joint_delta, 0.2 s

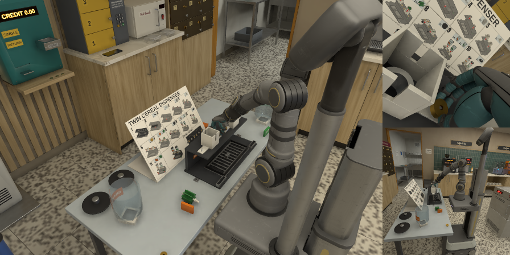R joints 25 -3 -12 134 42 21 -60, 384 -182 156, 0 1 -100, 97 -24 -1, 11, tips 3 28 102, 21 52 105, 5 52 104. Torso joints 476. Base. Camera -108 693 887, 49 -66 -57, -81 -59 -1

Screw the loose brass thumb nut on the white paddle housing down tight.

R571478623523195427950489t517521492i497489496m499489496 B500500500
